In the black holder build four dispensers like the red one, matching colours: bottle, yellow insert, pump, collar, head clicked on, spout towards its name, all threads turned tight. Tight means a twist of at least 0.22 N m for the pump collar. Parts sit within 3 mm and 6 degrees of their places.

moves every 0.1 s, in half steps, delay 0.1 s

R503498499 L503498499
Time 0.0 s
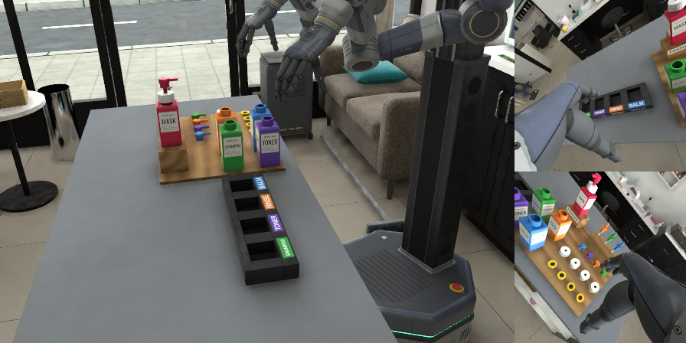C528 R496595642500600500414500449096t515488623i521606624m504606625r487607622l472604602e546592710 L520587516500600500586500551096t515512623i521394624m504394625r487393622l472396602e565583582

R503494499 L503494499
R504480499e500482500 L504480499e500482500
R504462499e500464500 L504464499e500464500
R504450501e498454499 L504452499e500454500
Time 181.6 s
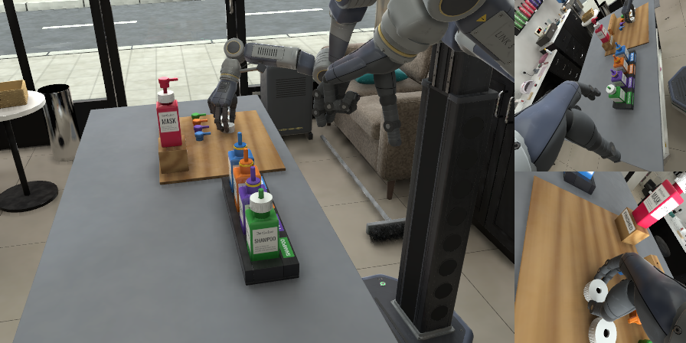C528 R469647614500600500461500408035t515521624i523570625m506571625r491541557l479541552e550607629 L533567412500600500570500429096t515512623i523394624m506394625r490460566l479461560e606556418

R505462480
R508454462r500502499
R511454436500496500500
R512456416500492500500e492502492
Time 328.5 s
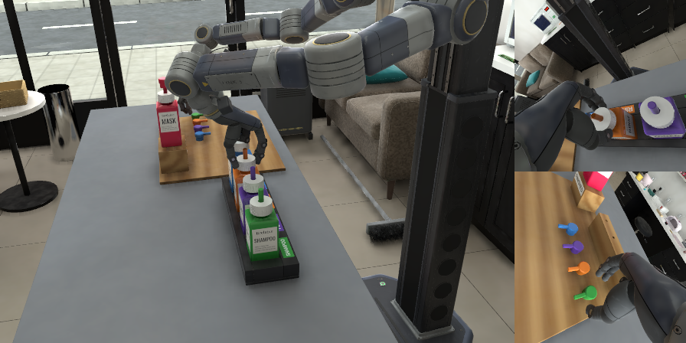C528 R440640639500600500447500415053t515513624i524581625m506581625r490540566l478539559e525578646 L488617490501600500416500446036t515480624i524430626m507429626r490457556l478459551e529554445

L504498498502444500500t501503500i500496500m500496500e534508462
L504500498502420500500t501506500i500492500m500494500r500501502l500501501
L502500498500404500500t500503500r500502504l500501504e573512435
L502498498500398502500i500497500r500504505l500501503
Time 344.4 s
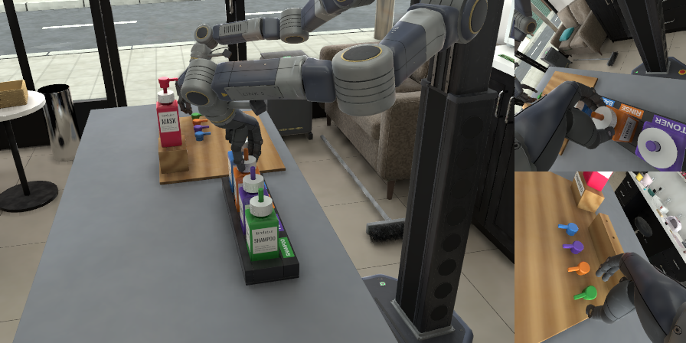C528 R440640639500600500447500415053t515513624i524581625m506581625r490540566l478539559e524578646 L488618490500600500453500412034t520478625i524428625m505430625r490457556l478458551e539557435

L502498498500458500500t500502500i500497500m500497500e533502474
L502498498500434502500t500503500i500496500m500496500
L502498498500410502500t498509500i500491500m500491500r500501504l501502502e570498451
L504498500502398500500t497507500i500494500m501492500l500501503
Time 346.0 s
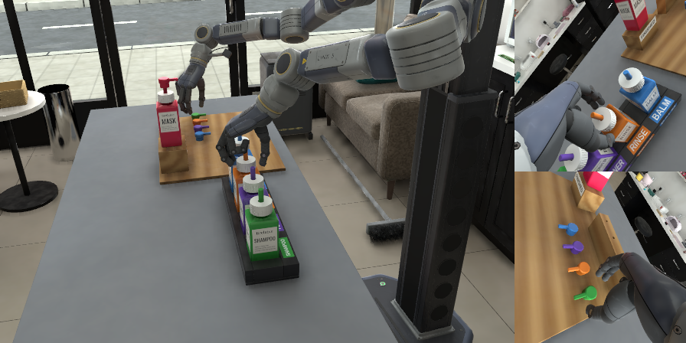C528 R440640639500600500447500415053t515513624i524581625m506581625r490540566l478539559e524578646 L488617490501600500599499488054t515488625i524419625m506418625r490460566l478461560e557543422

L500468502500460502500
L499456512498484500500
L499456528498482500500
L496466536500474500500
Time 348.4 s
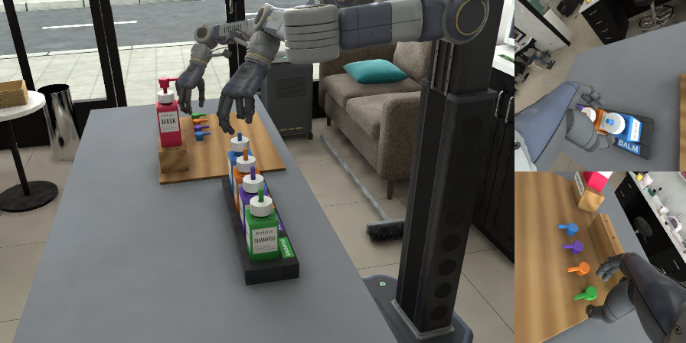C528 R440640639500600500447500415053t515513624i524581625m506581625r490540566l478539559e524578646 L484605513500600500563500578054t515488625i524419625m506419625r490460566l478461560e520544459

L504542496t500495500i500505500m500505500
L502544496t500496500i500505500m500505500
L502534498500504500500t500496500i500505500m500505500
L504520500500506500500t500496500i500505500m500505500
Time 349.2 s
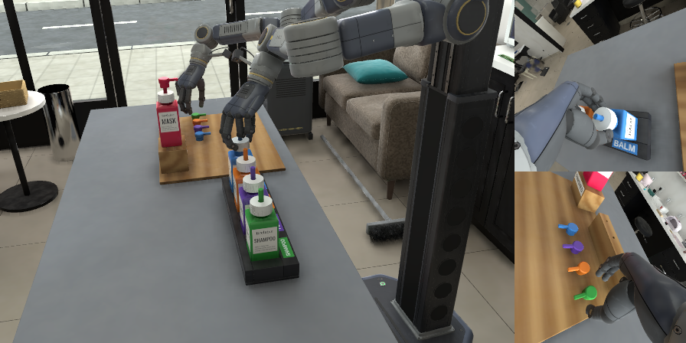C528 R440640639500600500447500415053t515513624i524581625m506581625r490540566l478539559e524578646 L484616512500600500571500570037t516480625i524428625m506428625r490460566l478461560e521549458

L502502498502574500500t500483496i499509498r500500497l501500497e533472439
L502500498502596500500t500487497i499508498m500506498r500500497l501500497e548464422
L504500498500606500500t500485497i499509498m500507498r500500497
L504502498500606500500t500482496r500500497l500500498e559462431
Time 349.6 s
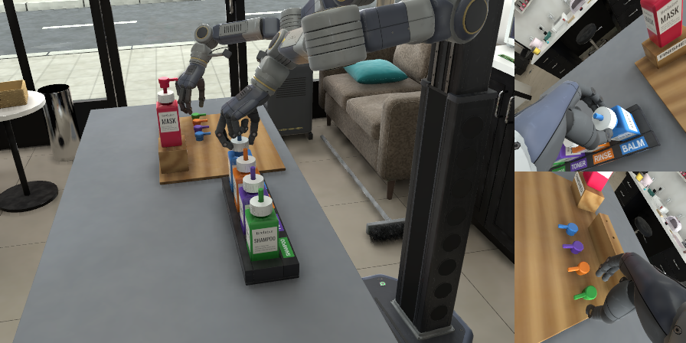C528 R440640639500600500447500415053t515513624i524581625m506581625r490540566l478539559e524578646 L484616512500600500598500517035t516479624i524429625m506429625r490460562l479461556e528543446

L504502498502592500500i499510498m500508498r500500497l500500498
L504502500502578500500l500500498e529448477
L504502500502570500500r500499497l500499498e512428503
L502502498502560500500
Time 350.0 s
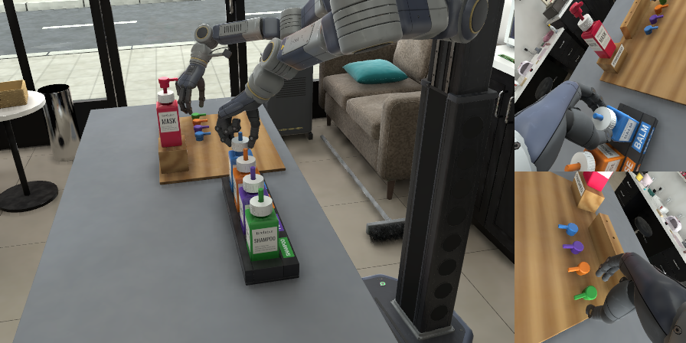C528 R440640639500600500447500415053t515513624i524581625m506581625r490540566l478539559e524578646 L484616513500600500588500453034t515478624i524429625m506429625r490460559l479460553e538534435

L500502496500548500500
L500502498500540500500t501482496r499499499l500499499e507522486
L500502498500540500500e513574469
L502500498500542498500e515598469
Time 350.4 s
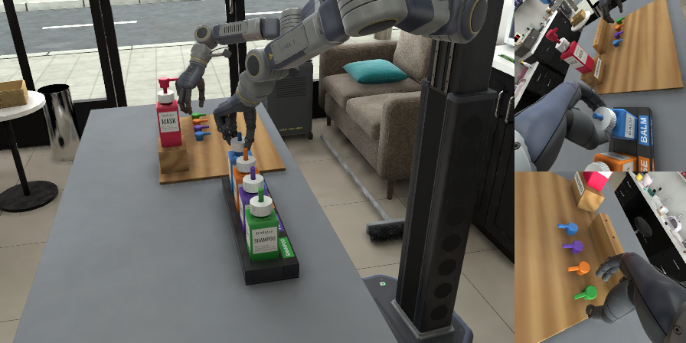C528 R440640639500600500447500415053t515513624i524581625m506581625r490540566l478539559e524578646 L484616513499600500566500425034t515478624i524429625m506429625r490459557l478459552e539527436

L504502498500552498500r500498499l500499499
L504502500500564500500
L504500500500572500500t501483496i499509498m500507498
L504502500500584498500t501482496i499510498m500508498e466552536
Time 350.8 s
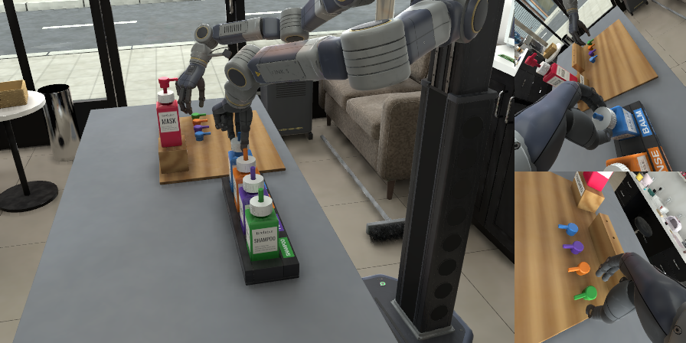C528 R440640639500600500447500415053t515513624i524581625m506581625r490540566l478539559e524578646 L484616512499600500530500405034t515478624i524429625m506429625r490457556l478458551e542546432

L502502500500598500500
L502502500500608500500e432516577
L504502498500610500500
L504500498498610500500e431490599
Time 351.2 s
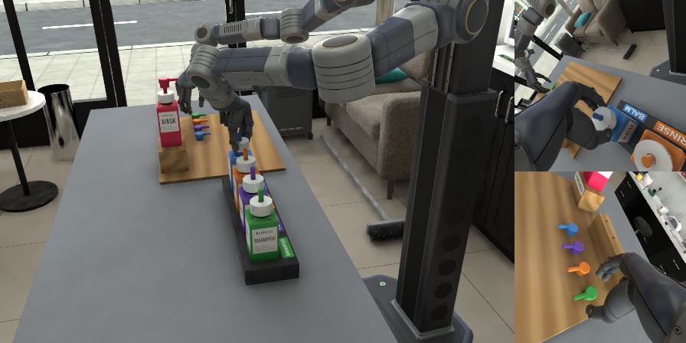C528 R440640639500600500447500415053t515513624i524581625m506581625r490540566l478539559e524578646 L484616512499600501458500409034t515478624i524429625m506429625r490457556l478458551e532554442

L504502500498608500500
L502500500498578500500
L504500498498534500500
L504500496
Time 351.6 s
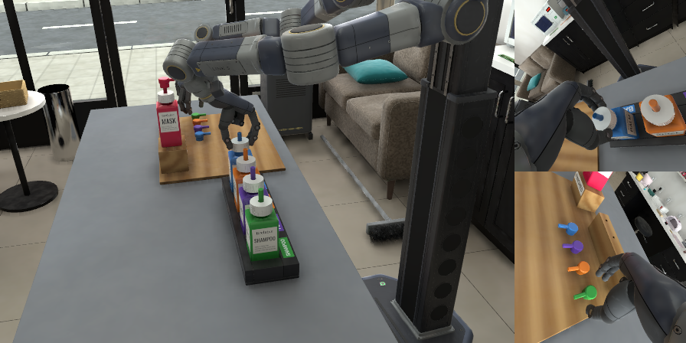C528 R440640639500600500447500415053t515513624i524581625m506581625r490540566l478539559e525578646 L484616513500600501412500453034t515479624i524429625m506429625r490457556l478458551e521553461

hold
hold
L502500500500494500500t501483496i498509498m500507498
L502498500500486500500t501492499i499504499m500503499
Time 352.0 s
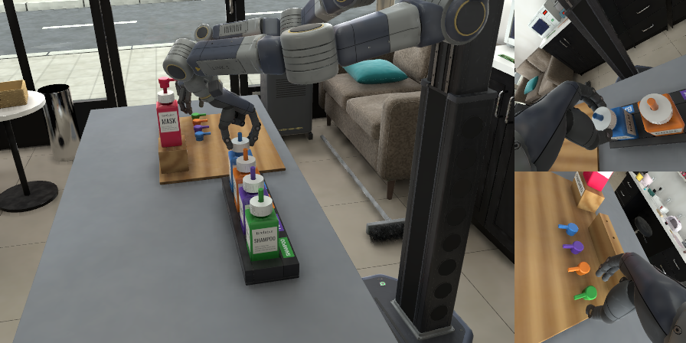C528 R440640639500600500447500415053t515513624i524581625m506581625r490540566l478539559e525578646 L484616512500600500412500453034t515479624i524429625m506429625r490457556l478458551e520553462

L502498498500470500500t500501500i500499500m500499500e511498476
L504498498500452500500t500502500i500498500m500498500
L504498496500426500500t500503500i500497500m500497500e537506434
L504500498500402500500t501503500i500496500m500497500
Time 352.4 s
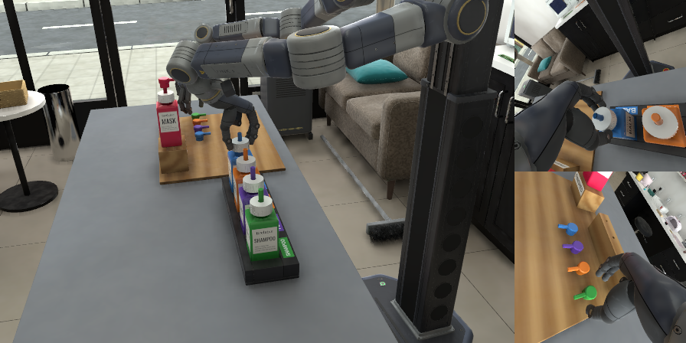C528 R440640639500600500447500415053t515513624i524581625m506581625r490540566l478539559e525578646 L484616513500600500428500430039t514481624i524427625m506427625r490457556l478458551e523553456

L502500498500392502500t501504500i500496500m500495500r500501502l500501501e566504411
L502498498502390502500i500497500r500502506l501503503e564488421
L502496498502398500500t500501500i500498500r500501504l501502505
L502498500502408500500r500503504e540448456
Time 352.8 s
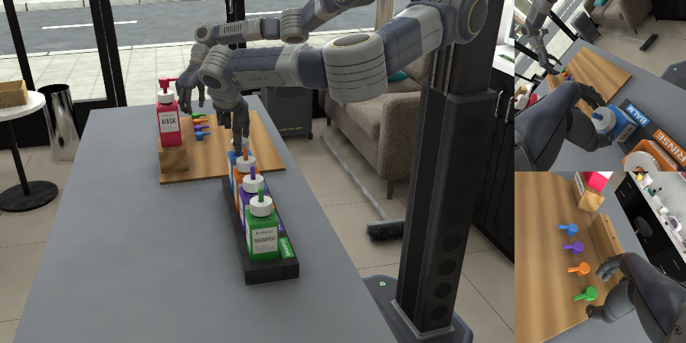C528 R440640639500600500447500415053t515513624i524581625m506581625r490540566l478539559e525578646 L484616512500600500500500400047t515485624i524423625m506422625r490459560l478460553e536552438

L502498500500422502500r500502504l500500502
L504498500500440500500l500500502
L502498500502452500500e496438508
L502500498502456500500r500500502l500500502
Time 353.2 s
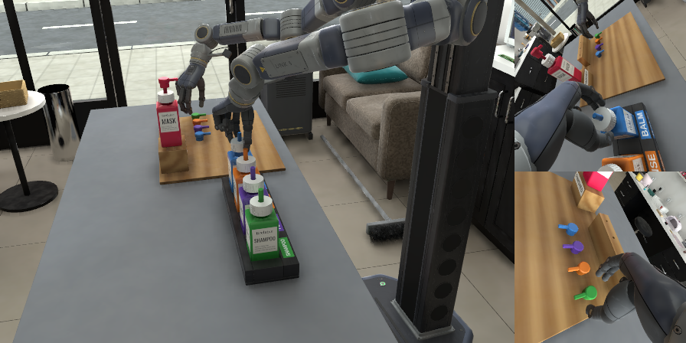C528 R440640639500600500447500415053t515513624i524581625m506581625r490540566l478539559e525579647 L484616512500600500551500414048t515485624i524422625m506422625r490461564l478460557e541540432

L504498498500456500500
L504500500500456500500r500499501l500500502e487452523
L504498502502456500500r500499501l501500501
L504500500502454500500
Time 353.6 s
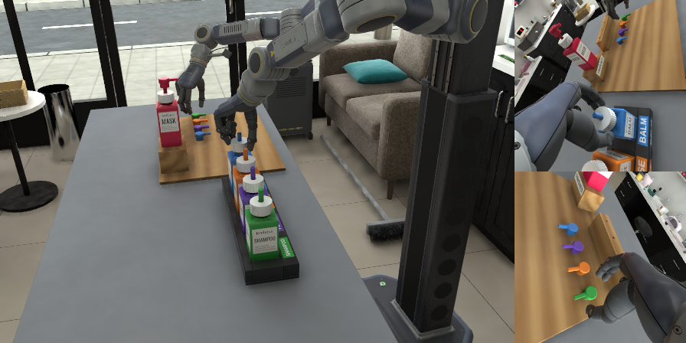C528 R440640639500600500447500415053t515513624i524581625m506581625r490540566l478539559e524578646 L484616512500600500576500434048t515485624i524422625m506422625r490460566l478460559e539526437

L502498498500454500500l501501501
L500498498500452500500
L500500498500436500500
L502500500500412500500e458546536
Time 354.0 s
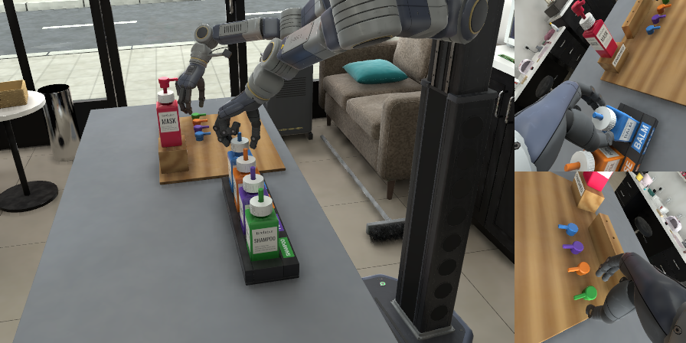C528 R440640639500600500447500415053t515513624i524581625m506581625r490540566l478539559e524578646 L484616512501600500594500466048t515485624i524422625m506422625r490460566l479461560e538532436

L500498500500396500500
L502498500498390502500e436542579
L502500500498388500500e438538593
L502500500500390500500
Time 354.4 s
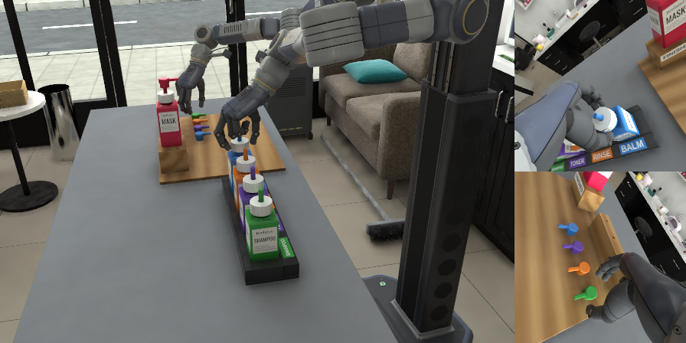C528 R440641639500600500447500415053t515513624i524581625m506581625r490540566l478539559e524578646 L484616512499600501591500541048t515485624i524422625m506422625r490460566l479461560e527542447

L506500498500418498500e469526563
L506500498498462498500
hold
hold
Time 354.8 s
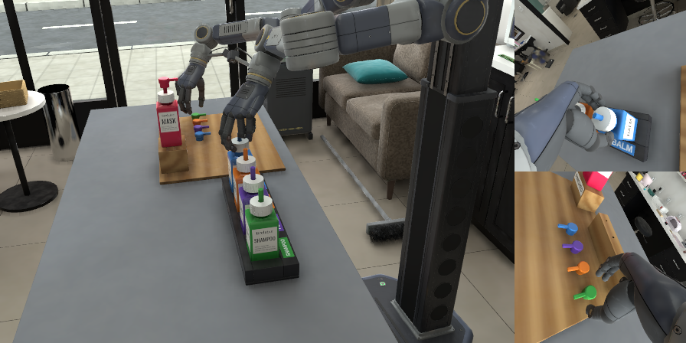C528 R440640639500600500447500415053t515513624i524581625m506581625r490540566l478539559e525578646 L484616513500600500562500578048t515485624i524422625m506422625r490460566l479461560e520547460

Lt500499500i500501500m500501500
L502498498500504500500t500495500i500505500m500505500
L502500498500508500500
L502500498500512500500t500495500i500505500m500505500
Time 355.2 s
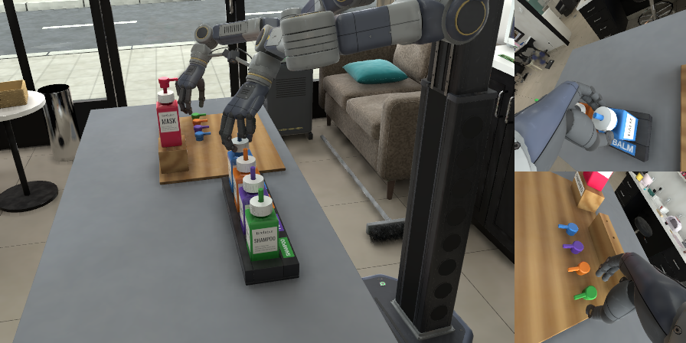C528 R440640639500600500447500415053t515513624i524581625m506581625r490540566l478539559e525578646 L484616512500600500564500577042t515482624i524425625m506425625r490460566l479461560e520547460

L502500498500516500500t500496500i500504500m500505500
L504500498500530500500t500501500i500504500m500505500
L504500498500548500500t500497500i499501500m500501500
L504500500502572500500t499488497i499504499m500504498r500500498l500499498e529474443
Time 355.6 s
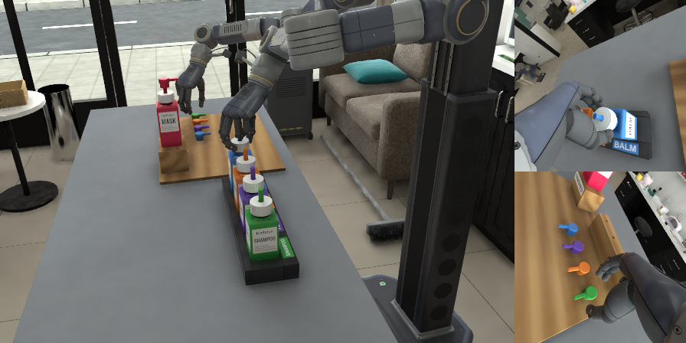C528 R440640639500600500447500415053t515513624i524581625m506581625r490540566l478539559e525578646 L484616512500600500577500564037t516481625i524429625m506429626r490460566l479461560e521546457

L502500498502590500500t500480495i499507498m500506497r500500497l500500497
L502500498500598500500t500480495i499509498m500509497r500500497l501500497e554464422
L504500498500598502500i499510498m500511497r500500497l501500497
L504500498502594500500r500500497e550460448
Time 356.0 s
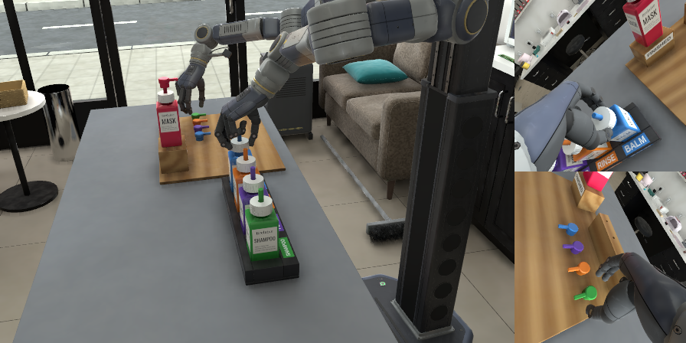C528 R440640639500600500447500415053t515513624i524581625m506581625r490540566l478539559e524578646 L484617512500600499600500503034t516478624i524429625m507428625r490460563l479461557e530540443

L504500498502590498500r500500497l500500498e535444474
L502500498502574500500m499510497r500500497l500500498
L502500498502554502500e506448508
L502500498502542500500t500481495r500499497l500499498
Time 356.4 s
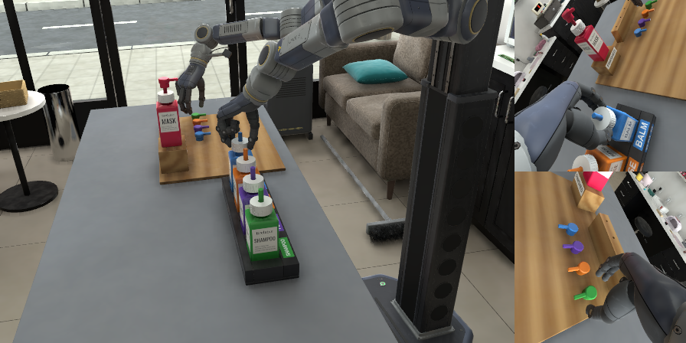C528 R440640639500600500447500415053t515513624i524581625m506581625r490540566l478539559e524578646 L484617512500600500584500445034t516478624i524429625m506429625r490460560l479461554e538529436

L500500498500540500500e500490502
L500500498500540502500e511548474
L502500498500546500500r499499499l500499499e522602457
L502500498500554500500e522628465
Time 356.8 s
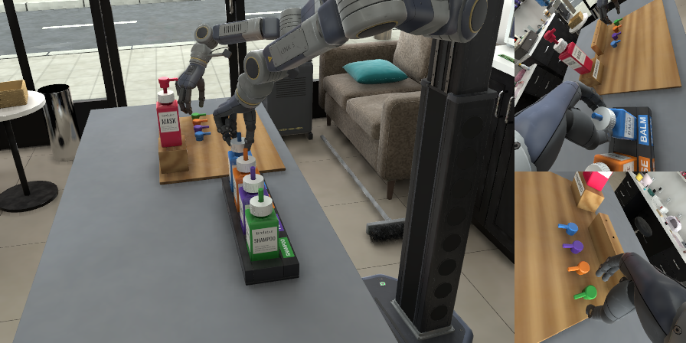C528 R440640639500600500447500415053t515513624i524581625m506581625r490540566l478539559e524578646 L484617512500600500564500423034t516478624i524429625m506429625r490459557l479460552e539528436

L504500500500560500500e515628487
L504500500500568500500t499481496r500499499l500499499
L502500498500584500500
L502500500500596502500
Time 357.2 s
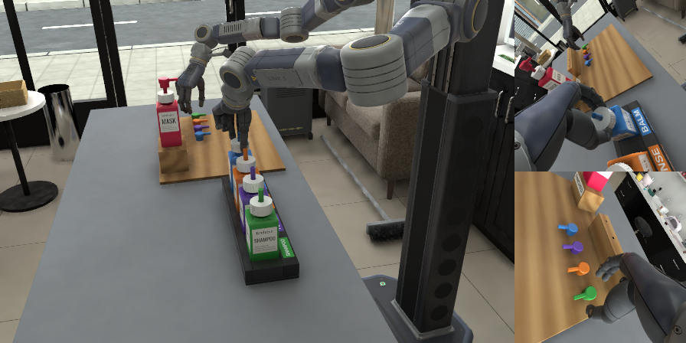C528 R440640639500600500447500415053t515513624i524581625m506581625r490540566l478539559e524578646 L484617512501600500521500402034t515478624i524429625m506428625r490458556l478458551e542552432

L502500500500600502500
L502500498500600502500e432500577
L504500498500600500500
L504500498498602502500e436476593
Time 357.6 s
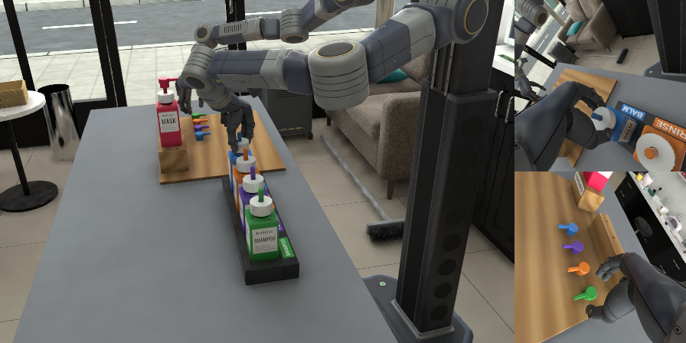C528 R440640639500600500447500415053t515513624i524581625m506581625r490540566l478539559e524578646 L484617512500600501450501414034t515478624i524429625m506429625r490458556l478458551e531557445

L502500500498602502500
L502500500498582500500e458478584
L502498498498542500500
hold
